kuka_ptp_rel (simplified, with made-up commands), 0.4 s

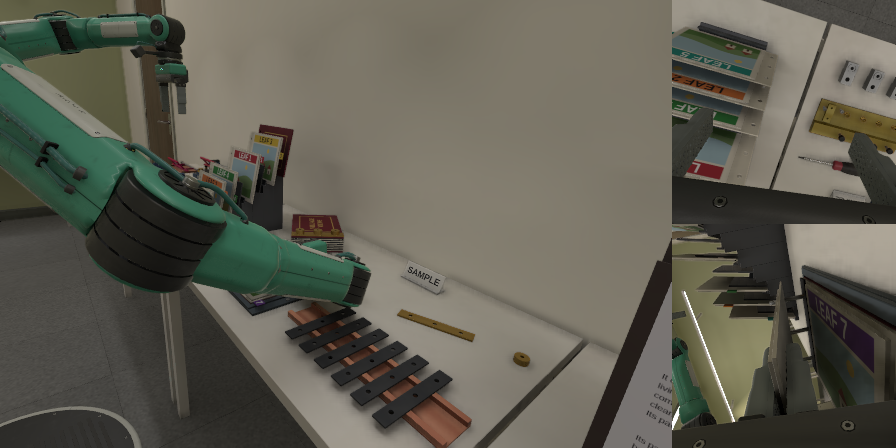R joints 36 58 -62 70 -19 73 -26, 558 -342 67, 10 99 -13, -2 -13 -99, 5. L joints 111 44 -99 108 106 -92 62, 543 197 363, 0 0 -100, 0 100 0, 110. Torso joints 691. Base. Camera 97 -930 395, 69 66 -31, 71 -71 6

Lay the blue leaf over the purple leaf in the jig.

R: PTP_REL {A1 2.53, A2 1.23, A3 -3.61, A4 2.01, A5 -2.73, A6 -3.88, A7 1.53}
R: GRIP(0.2)
